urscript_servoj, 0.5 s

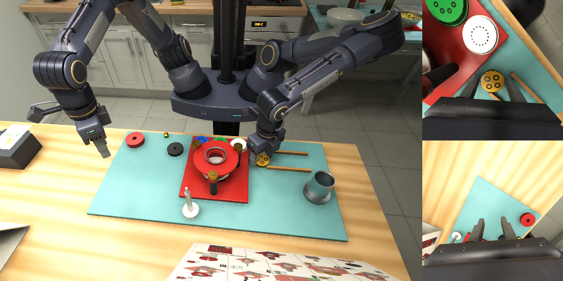R joints -7 33 -13 70 -14 77 54, 548 -282 1042, 0 0 -100, -81 -58 0, 37. L joints 30 47 55 112 -65 67 -81, 420 151 889, 0 0 -100, -63 78 0, 61. Torso joints 513. Base. Camera 912 59 1495, -67 -10 -73, -12 99 -3
servoj([-0.1186, 0.5725, -0.2184, 1.2238, -0.2403, 1.3370, 0.9352]) # right
rq_move(169) # right
servoj([0.5321, 0.8258, 0.9603, 1.9507, -1.1307, 1.1659, -1.4148]) # left
rq_move(114) # left
set_torso([0.513])
set_base([0.000, 0.000, 0.0000])

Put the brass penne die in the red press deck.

servoj([0.5303, 0.8242, 0.9602, 1.9522, -1.1320, 1.1650, -1.4112]) # left
rq_move(162) # left
set_base([0.000, 0.000, 0.0001])
